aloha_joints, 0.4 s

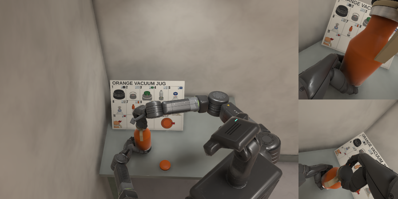R joints 76 20 -75 88 41 -87 70, 567 -50 226, 0 0 -100, 99 -12 0, 47, tips 15 15 124, 24 77 125, 6 77 125, -10 42 57, -21 41 52. L joints 42 8 -46 44 99 -38 -11, 568 -39 25, -21 -78 -59, -97 26 0, 85, tips 15 2 125, 24 -98 126, 6 -97 126, -10 -43 56, -22 -42 51. Torso joints 373. Base. Camera -180 473 1418, 53 -41 -74, -65 -76 -4
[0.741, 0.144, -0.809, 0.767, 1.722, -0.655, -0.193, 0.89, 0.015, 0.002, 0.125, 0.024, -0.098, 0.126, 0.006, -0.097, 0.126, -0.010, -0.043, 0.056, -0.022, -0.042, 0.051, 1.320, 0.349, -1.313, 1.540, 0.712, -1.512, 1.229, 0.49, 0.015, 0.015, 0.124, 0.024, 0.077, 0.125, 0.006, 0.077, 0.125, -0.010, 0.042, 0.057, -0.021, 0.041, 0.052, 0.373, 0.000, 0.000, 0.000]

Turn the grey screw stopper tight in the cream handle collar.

[0.742, 0.144, -0.811, 0.767, 1.720, -0.654, -0.187, 0.73, 0.018, -0.029, 0.124, 0.023, -0.085, 0.128, 0.006, -0.081, 0.125, -0.010, -0.043, 0.056, -0.021, -0.042, 0.051, 1.320, 0.341, -1.315, 1.535, 0.703, -1.525, 1.246, 0.52, 0.014, 0.014, 0.124, 0.024, 0.078, 0.125, 0.006, 0.078, 0.125, -0.009, 0.041, 0.056, -0.021, 0.041, 0.052, 0.373, 0.000, 0.000, 0.000]
